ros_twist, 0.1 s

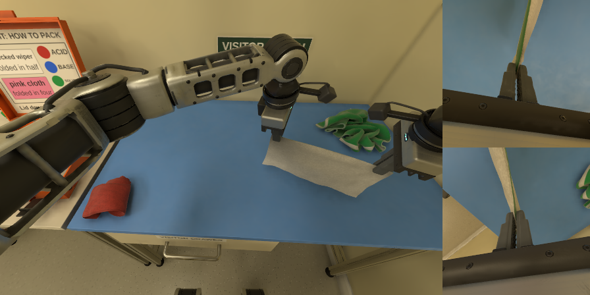R 350 -359 970, 19 -9 -98, 88 -42 21, 4. L 453 -149 971, 12 -21 -97, -88 43 -20, 5. Base. Head 0 48. Camera 119 0 1293, 67 0 -74, 0 -100 0

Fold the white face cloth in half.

right_twist: {linear: {x: 0.000, y: 0.000, z: 0.000}, angular: {x: 0.00, y: 0.00, z: 0.00}}
right_gripper: {position: 0.000}
left_twist: {linear: {x: 0.001, y: -0.001, z: 0.004}, angular: {x: 0.00, y: 0.00, z: 0.00}}
left_gripper: {position: 0.007}
cmd_vel: {linear: {x: 0.000, y: 0.000}, angular: {z: 0.00}}
head: {pan: 0.00, tilt: 0.00}
